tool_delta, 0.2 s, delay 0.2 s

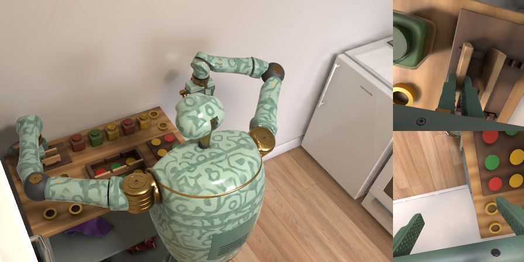R 119 1173 1315, 0 100 0, -85 0 -52, 110. L -494 1337 1080, 0 100 0, -52 0 86, 9. Base. Camera 2238, 7 71 70, 100 -10 0

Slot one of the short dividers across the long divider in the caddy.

R500500500 L487493434500500516491 B500500500
